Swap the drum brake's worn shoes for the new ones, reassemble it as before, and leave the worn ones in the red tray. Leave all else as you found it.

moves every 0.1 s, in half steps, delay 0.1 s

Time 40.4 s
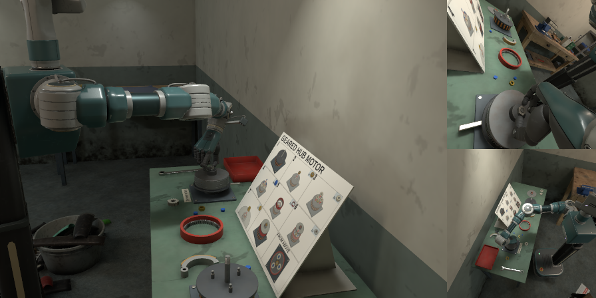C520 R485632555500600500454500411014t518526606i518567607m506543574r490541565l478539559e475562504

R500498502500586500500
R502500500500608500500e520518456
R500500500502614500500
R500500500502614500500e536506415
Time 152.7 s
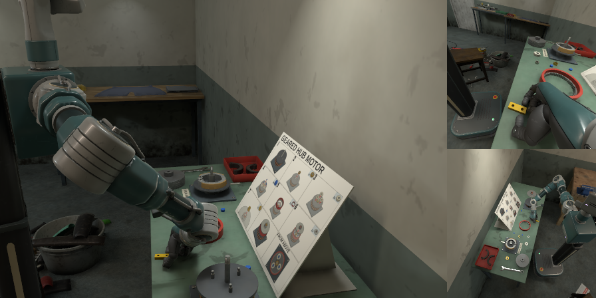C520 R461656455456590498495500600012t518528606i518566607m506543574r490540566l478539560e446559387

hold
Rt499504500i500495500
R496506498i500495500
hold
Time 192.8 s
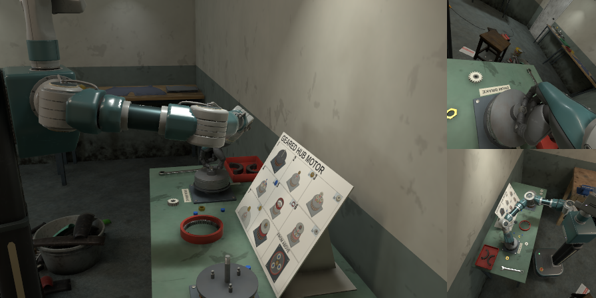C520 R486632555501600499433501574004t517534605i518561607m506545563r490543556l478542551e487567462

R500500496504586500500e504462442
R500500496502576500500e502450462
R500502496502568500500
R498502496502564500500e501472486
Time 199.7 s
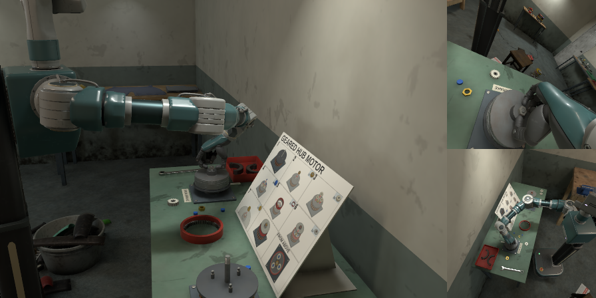C520 R486632555499600501400499496014t518526607i517567608m506543574r490540566l479539560e482566488

R496498498498386498500
R498498498498396496500t500505500i501495500
R498500498498414496500e477486546
R498500498498440496500i500495500
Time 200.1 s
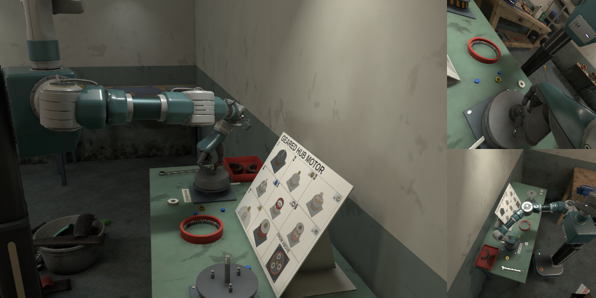C520 R485632555499600501432500426010t518529607i518564608m506543574r490540566l479539560e476563501

R498498500498472498500t500499499i500499499
R498500500t500501498i500498498m500500499r500500499l500501499
Rt500504497i501496497m500500497r500500497l500500497
R498500498500510498500t500507497i501493497m500500497l501500497
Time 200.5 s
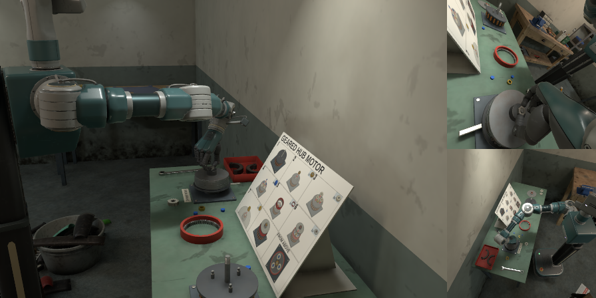C520 R485632555500600500448500415007t518530605i518561607m507543574r490540565l479539559e475562503

R498500500500532498500m500500497r500500497l501500497
R498500500500560500500t501507498i501494498m500500497r500500497l501501497e507512487
R498500500500590500500m500500497
R500502498500608500500m500500497r500500497l500500498e528512436
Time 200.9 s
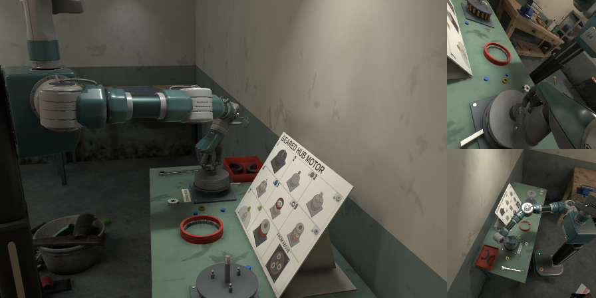C520 R485632555500600500424500435005t518532606i518560607m507543569r490540561l479540555e478564499

R500502498502614500500i501493497m500500497l500500498
R500502498502614498500m500500497r500501497l500500498e536506397
R500502496500614500500
R500502496500616500500m500501498l500501499e525494388
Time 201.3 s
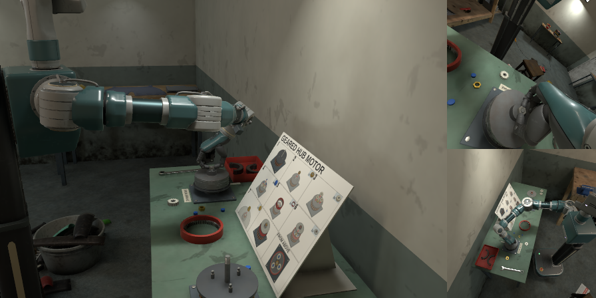C520 R486632555501600500401501514005t517532606i518560607m507543566r490541558l479540553e485565478

R500502496502616500500
R499500494502610498500m500501498r499501499l500501499e511472407
R499500494502596500500
R498500496502586500500
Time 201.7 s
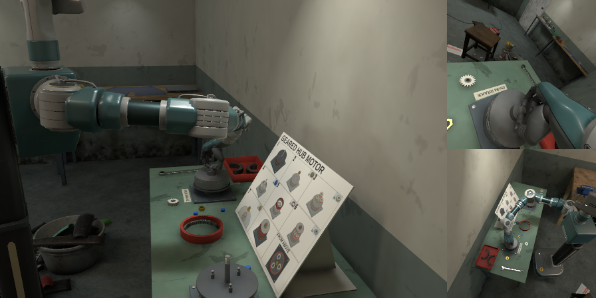C520 R486632555500600499443501582005t517533606i518561608m507544563r490542557l478541552e487559459

R498500496502572500500t501504498r500502499l500501499e498440476
R496500498502556498500
R496500498500546498500e494426520
R496500496500542500500
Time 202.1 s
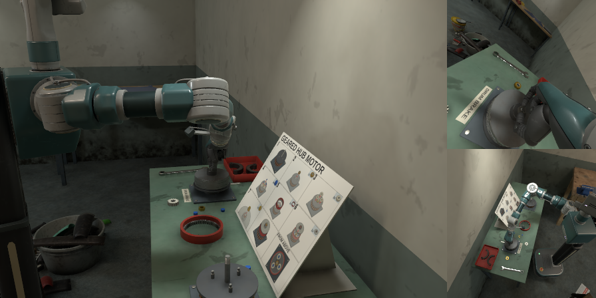C520 R487632554500600500488500599005t518533605i518561608m507545563r490543556l478542551e487545458

R494500495500540500500e492454517
R494500495500542500500e501506492
R492500495500552500500e509560471
R494500495500564500500e508572475
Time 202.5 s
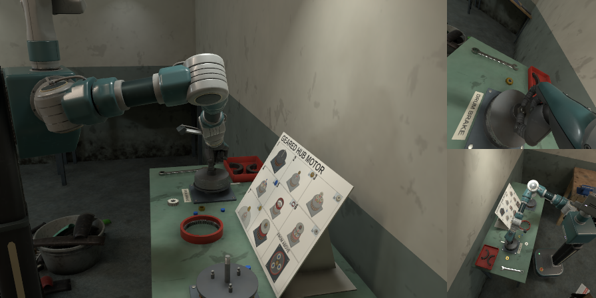C520 R487632554500600500520500598005t518533605i518561608m507545563r490543556l478542550e487545457

R496500496500572498500
R494500495500586498500
R494500495500602498500i502491495e503534553
R494500497500612498500e498524580
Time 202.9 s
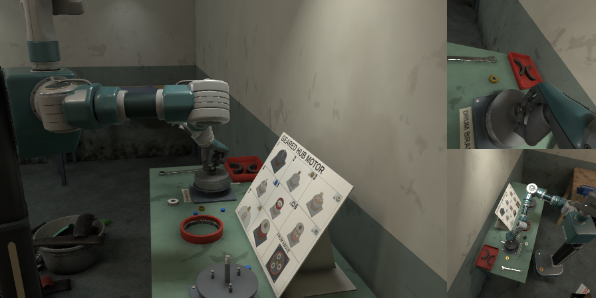C520 R487632554499600500571500570005t518533605i518562608m507545563r490543556l478542550e487555461

R494500497500614498500
R494500497500614500500e485532593
R494500499500616500500
R494500499498614498500t499504498e473530592
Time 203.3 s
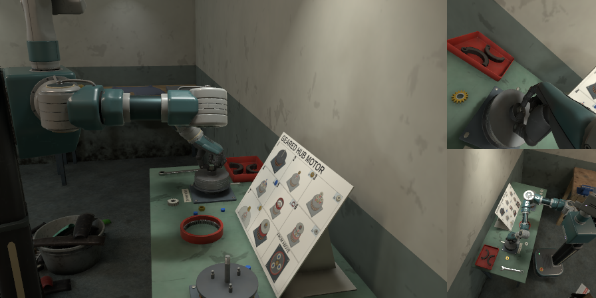C520 R486632553499600501600501493005t519533606i519561607m507545563r490543556l478542550e485562481

R494500499498614500500e472512582
R496500502500614500500e471506574
R496500502500610500500e472486566
R496500500500574498500e479474548
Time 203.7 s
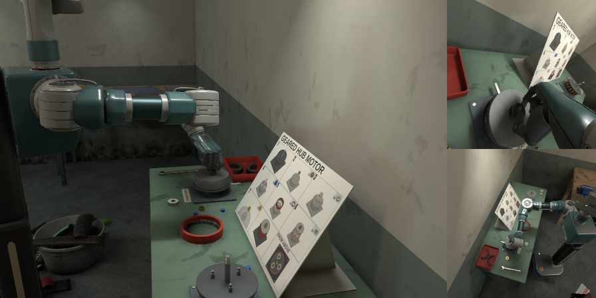C520 R485632554500600500560500420005t518533606i519561607m507545563r490543556l478542550e479562497

R498500500500530498500
hold
hold
Rt500503499i501495498
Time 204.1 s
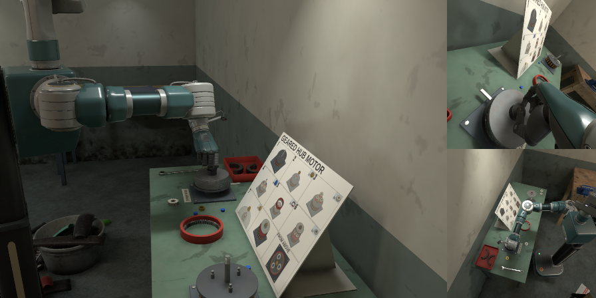C520 R485632554500600500540500408005t518532606i519560607m507545563r490543556l478542550e478560499

Rt500501500i500499500
Rt500499500i500501500
Rt500498500i500502500
Rt500497500i500503499
Rt500497501i500503500
R498498500t499496501i499503500
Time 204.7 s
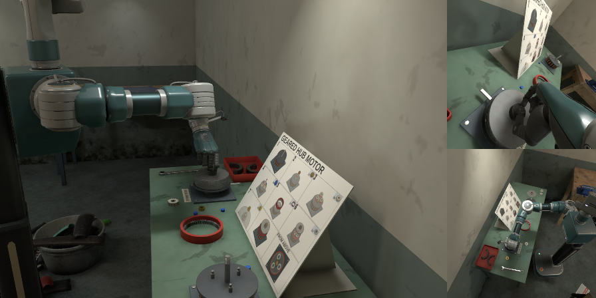C520 R485632554500600500540500408009t518530606i519563607m507545563r490543556l478542550e478560499

Rt499497499
Ri499502500m500499504r500498504l500499503
Rt500500499m500499506r500499503
Rt500501501m500500507r500498507l501498506
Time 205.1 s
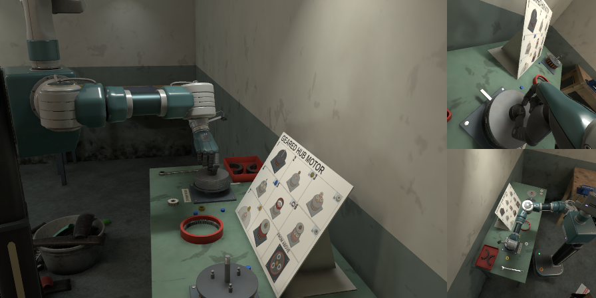C520 R485632554500600500540500408014t517526606i518566607m507544565r490542558l478541552e478560499

Rm500500506r500499504l501499503
Rm500500505r500500504l501498503
Rr500500502l501499503
R498498500500482500500i500501501r500500502
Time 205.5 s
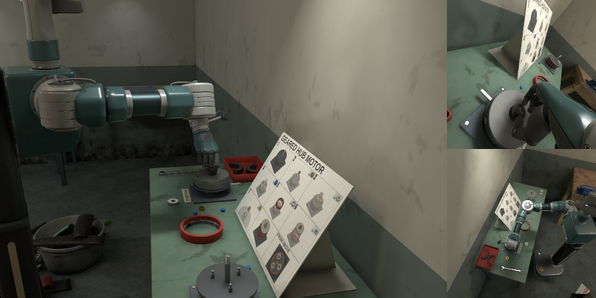C520 R485632554500600500540500408013t517527607i517566607m507543573r490541563l479539557e478560499

R498496500500440500500r500500502
R498496498500404500500r500499501l500500501e517462466
R498498498500390500500m500500501r500499501
R498498498498386500500
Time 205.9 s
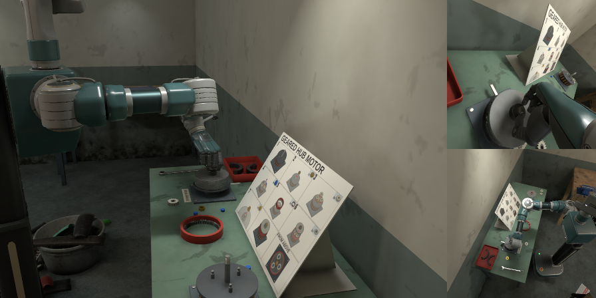C520 R486632553500600500580500439013t517527607i517567608m507544574r490541565l479539559e481553491

R500498500500386500500e521462432
R500500500500388500500
R498498500500388500500e516474415
R498498500500388500500
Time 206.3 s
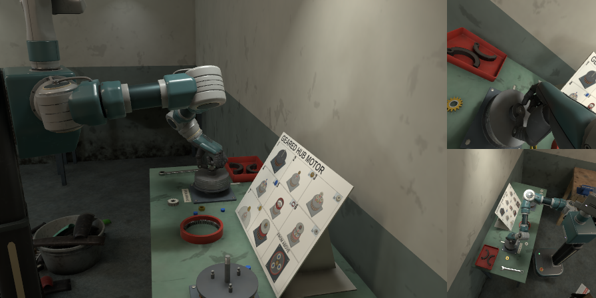C520 R486632553500600499598500520013t517527607i518567608m507543574r490540566l479539559e486546475

R500498502500388500500e508478414
R500500502502394500500e500472440
R500500504502410500500
R498500504500422502500
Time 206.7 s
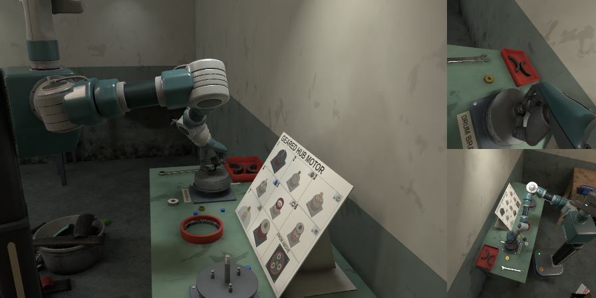C520 R486632553500600499553500585013t517527607i517567608m507543574r490540566l479539559e486540462

R500500504500434502500e480428538
R500496504502454500500
R502496502502474498500e485460535
R500498502500480500500e500500504
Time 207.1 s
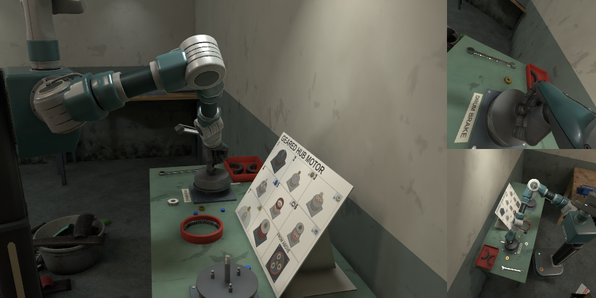C520 R486632554500600500513500599013t517527607i517568608m507543574r490540566l479539559e482527469

R498500500500480500500
R496500502500480500500
R496500500500480500500
R496500500500480500500e516566459
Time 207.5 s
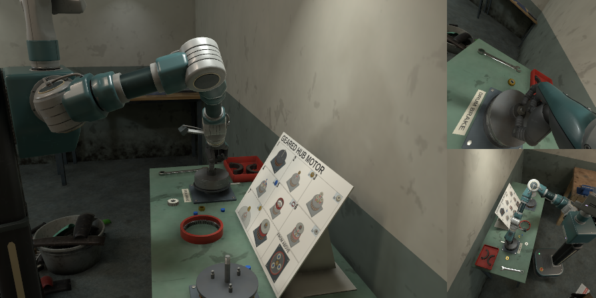C520 R487632554500600500499500600013t517527607i517567608m507543574r490540566l479539559e485537462

R496500502500480500500
R496500502500480500500e508556475
R498498502500480498500
R498500500500476498500e504554482
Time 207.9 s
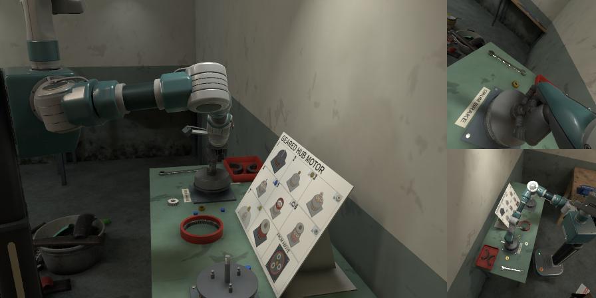C520 R486632554500600500484500599013t517527607i517567608m507543574r490540566l479539559e487547457

R496500502500454500500
R496500500498432500500
R498498502500418500500
R496500504500404500500e495542568
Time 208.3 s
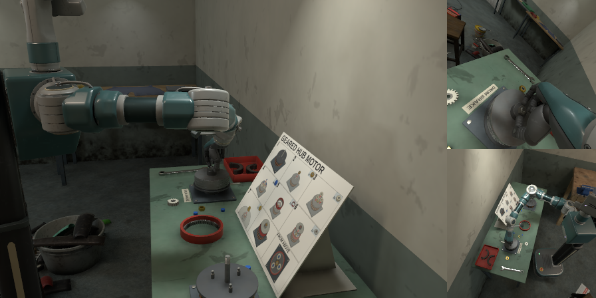C520 R487632554501600500448501585013t517527607i517567608m507543574r490540566l479539559e487561460

R494502503498392500500
R494500503498386500500e481518613
R494500501498386500500
R494498499500386500500e468500617
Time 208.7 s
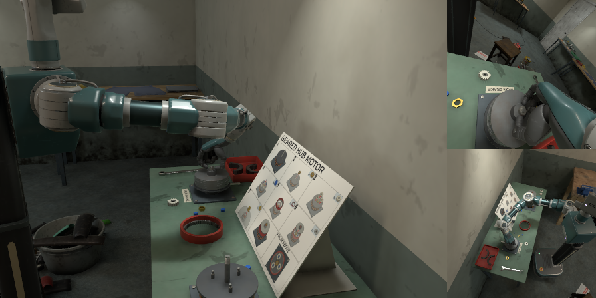C520 R486632555500600500402500522013t517527607i517567608m507543574r490540566l479539559e484566481

R494500499498386498500
R496496498498386496500
R496498498498392498500t500504500i500496500e465486573
R498500498498410498500t500505500i500495500
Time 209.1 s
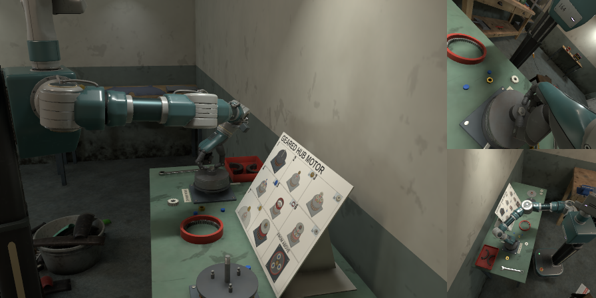C520 R485632555499600501419500442013t517527607i517567608m507543574r490540566l479539559e477564499

R498500498498434496500i500494500
R498500498498466498500t500499499i500499499
R498500500498490498500t500501498i500498498m500500499r500500499l500501499
Rt501504497i501496497m500500497r500500497l501500498
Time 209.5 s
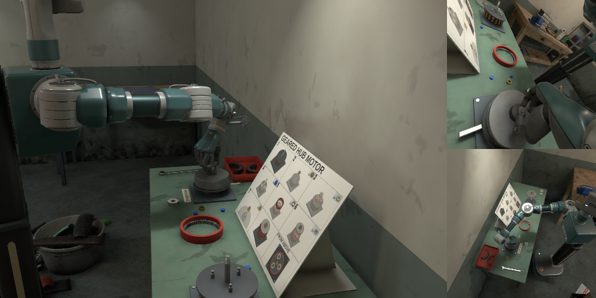C520 R485632554499600500448500415008t517530607i518562608m507543574r490540566l479539559e475563503

R498500500500506498500t501506497i501494497l501500497
R498498500500528500500i501496498m500500497r500500497l501500497
R498498498500554500500t500507498i501494498m500500497r500500497
R500500498500584500500m500500497r500500497l500500498e517514470
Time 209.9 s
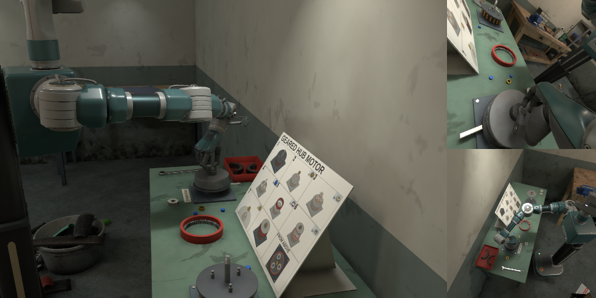C520 R485632555500600500436500423005t518532605i518560606m507544571r490540562l479539556e476564501

R500500498500606498500m500500497r500500497l500500498
R500500498502614498500t501507497m500500497l500501498e536508419
R500502498502614500500m500500497r500501497l500501498
R500502498502616500500e533502391
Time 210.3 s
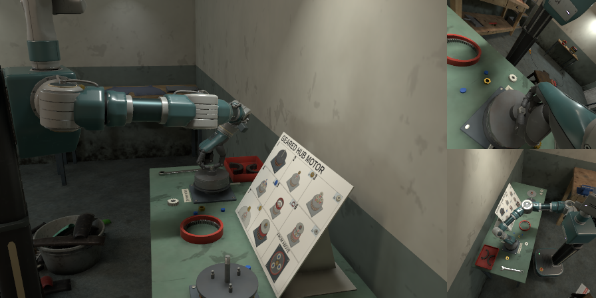C520 R486632555501600500401501488005t517532606i518561607m507544567r490540559l479540553e483566485

R500502496502616500500i501493497m500500497l500501498
R500500496502616500500m500501498r499501499e519490387
R500500496502612500500
R498500496502598500500e505464424
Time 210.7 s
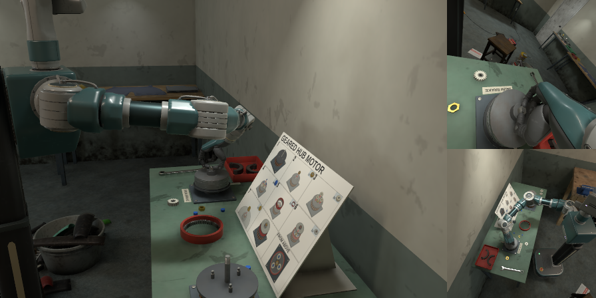C520 R486632555500600499426501567005t517533606i518561607m507544564r490541557l478541551e487563462

R498500496502584500500m500501499r500502499l500501500
R498500496500574500500
R496500496502560500500e498436496
R496500498502550498500
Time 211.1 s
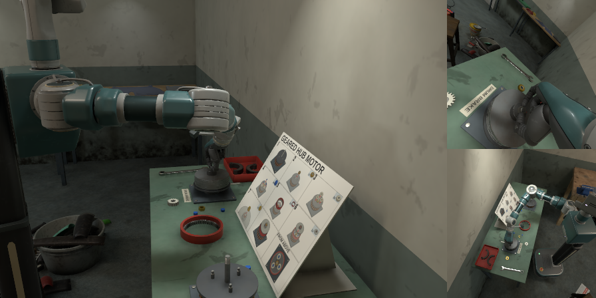C520 R487632554500600499477500597005t517533606i518561608m507545563r490543556l478542551e487551456

R496500496500544498500
R496500496500542500500e495462514
R494500495500544502500e501506494
R494502495500554500500e507554473
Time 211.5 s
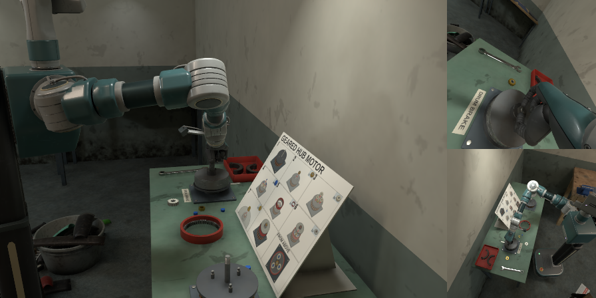C520 R487632554500600500510500600005t517533606i518562608m507545563r490543556l478542551e486543458

R494502495500564500500e506570475
R496500496500570500500t501504498
R496500496500584498500
R494500497500602498500i502491495
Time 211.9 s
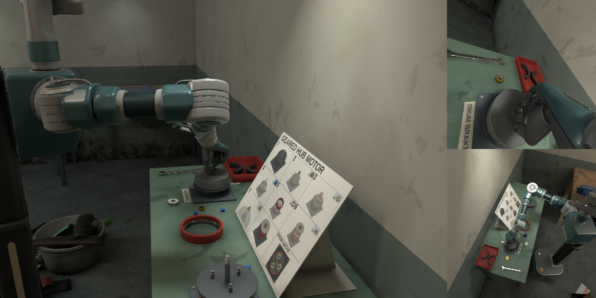C520 R487632554499600500555501583005t518534605i518562608m507545563r490543556l478542551e487555457

R494500497500612500500e496530580
R494500497500614500500
R494500497500614498500e484528599
R492500499498614498500i501492496
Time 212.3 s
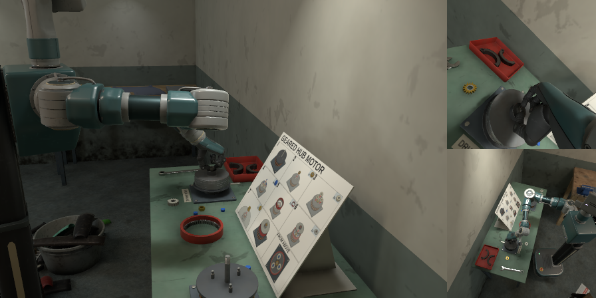C520 R486632553500600501599500516005t519533606i519561607m507545563r490543556l478542551e486561475

R494500499498614500500e475522590
R494500499500614500500e471494590
R494500499500614500500e470494581
R496500502500612500500e471488568
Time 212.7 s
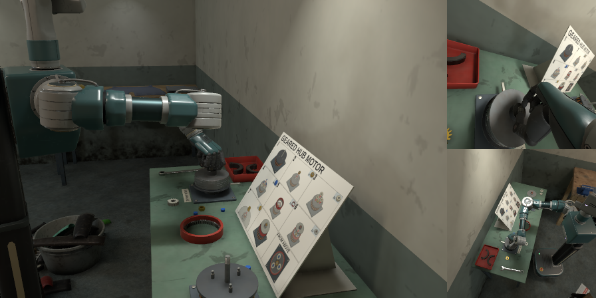C520 R485632553500600500577500436005t519532606i518560607m507545563r490543556l478542551e480563493

R496500502500578500500e479484546
R498500500500534500500
hold
hold
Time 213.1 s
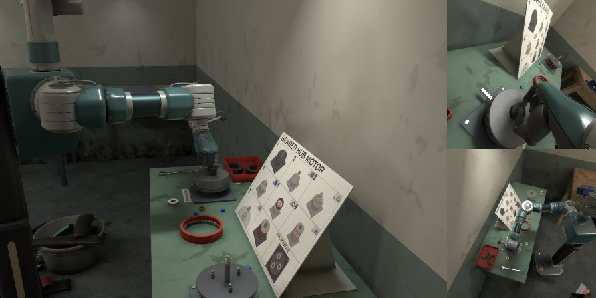C520 R485633554500600500540500408006t518532606i518560607m507545563r490543556l478542551e478561499

Rt500504499i501495498
Rt500501500i500499500
Rt500499500i500501500
Rt500498500i500502500
Rt500497500i500502500
R498498500t500497500i500503500
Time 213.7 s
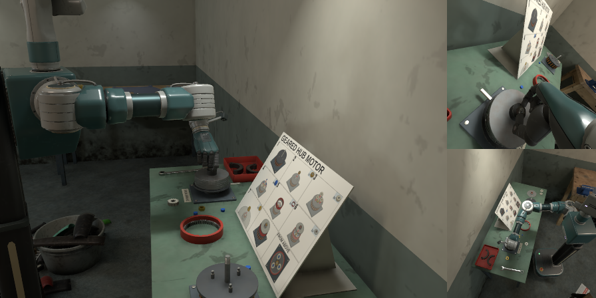C520 R485633554500600500540500408009t518530606i518562607m507545563r490543556l478542551e478561499

R498498500t500496501i500504500
Rt499497500i499503500m500500501
Rt499499499i499502500m500499505r500500503l500500503
Rt499500499m500499506r500497506l501498505
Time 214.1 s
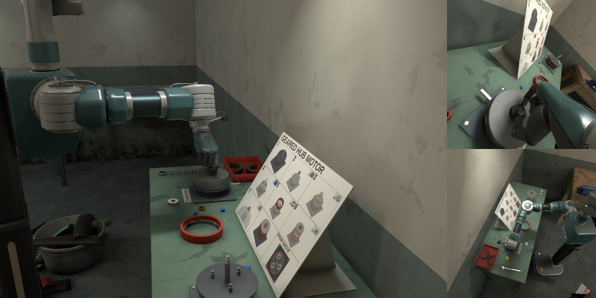C520 R485632553500600500540500408014t518526606i517566607m507545564r490543557l478542552e478561499

Ri500501500m500500506r500499504l501497504
Rm500500506r500498505l501498504
Rm500499505r500499505l500499504
Rr500499503l500500502
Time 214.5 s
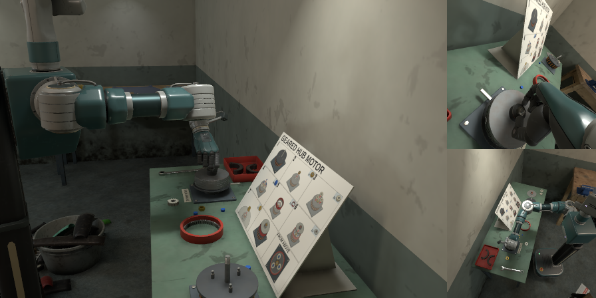C520 R485632554500600500540500408014t517526606i517567607m507544573r490540564l479539558e478561499

R498498500500486498500r500500502l500500502
R498496500500444498500
R498496500500406500500e518462464
R498496498498390500500
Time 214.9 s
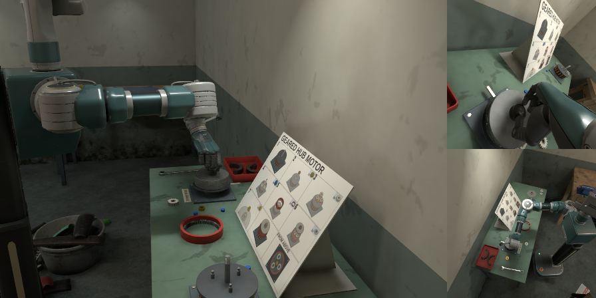C520 R486632554500600501571500430014t517526606i517567607m507543574r490540566l478539560e480557494

R500498498498388500500
R500500500500388500500e523464428
R500500500500388500500
R498498500500388500500e519474409
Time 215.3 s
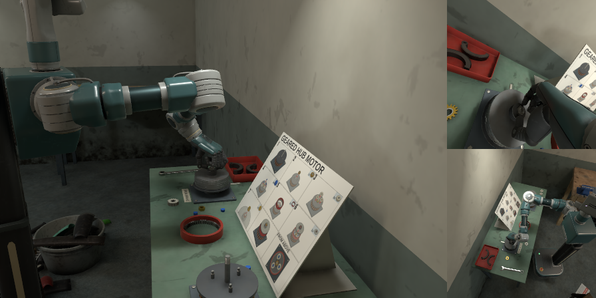C520 R486632553500600500600500507014t517526606i517567607m507543574r490540566l478539560e485549479

R498498502500388500500e513476411
R500498502500386500500
R500500502500392502500e503478430
R500500502502410502500e496466463
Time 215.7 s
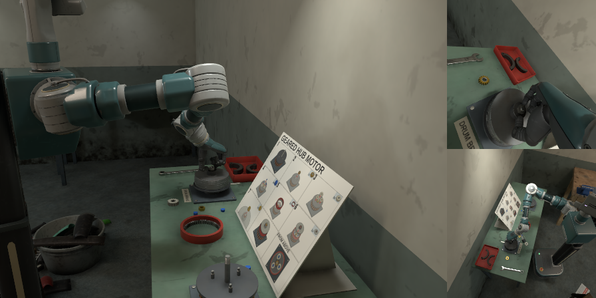C520 R486632553500600499562501579014t517526606i517567607m507543574r490540566l478539560e486544462

R500498504502426502500
R498498504500434502500
R500496504502448500500e485446535
R500496504502464498500e490468525
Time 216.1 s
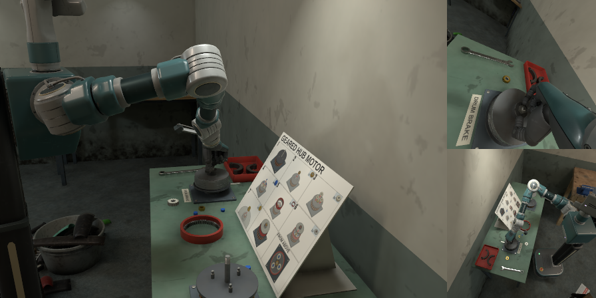C520 R486632554500600499517501599014t517526606i517567607m507543574r490540566l478539560e484532465

R500498502502472498500e504512496
R498500502500472500500
R496502500500472500500
R496500500500472500500e516580459
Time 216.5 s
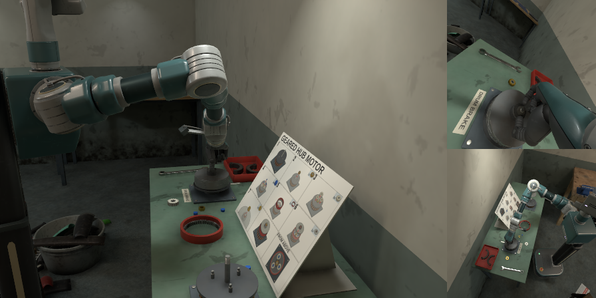C520 R487632554500600500496500600014t517526606i517567607m507543574r490540566l478539560e486539461

R496498502500472500500
R498500500500472500500e506564475
R496500502500458498500
R498500502500442498500
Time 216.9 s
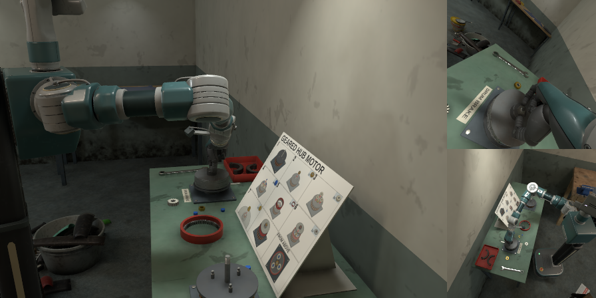C520 R487632554500600500472500596014t517526606i517567607m507543574r490540566l478539560e487553456

R498500502500430500500
R496500504498416500500
R496500504498400500500e494534584
R494500503500390500500
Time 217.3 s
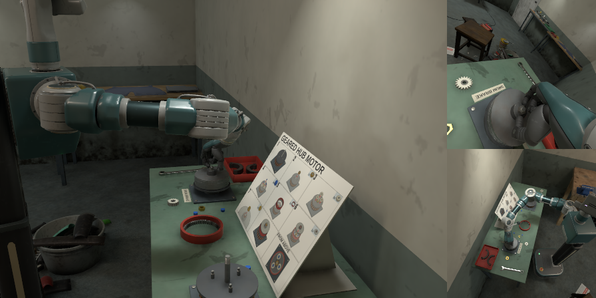C520 R486632554500600500421500562014t517526606i517567607m507543574r490540566l478539560e487564466

R494498501500386500500e479514611
R494500499498386498500
R494498499498386498500e465496615
R494500499498386498500
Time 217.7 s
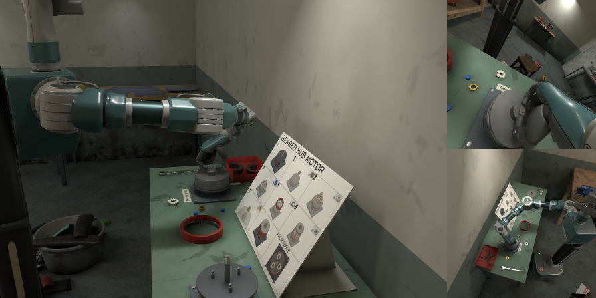C520 R485632555499600501402499482014t517526606i517567607m507543574r490540566l478539560e482566489

R496498498498386498500
R496498498496398498500t500505500i500496500e468490565
R498498498498418496500
R500500498498448496500i500496500
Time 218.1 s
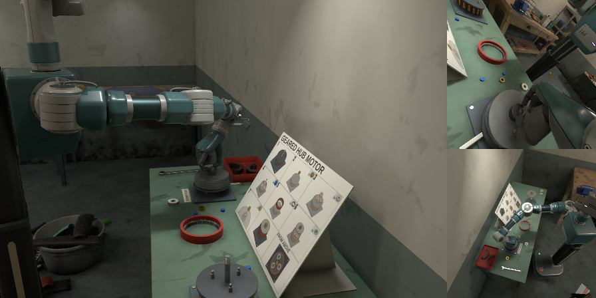C520 R485632555499600501440500420009t517530606i518564607m507543574r490540566l478539560e476564502

R500500498498478498500t500499500i500498500
Rt500500499i500498499l501500499
Rt501505497i501494497m500500497r500500497l501500497
R498500500500514498500t501509496i502492496
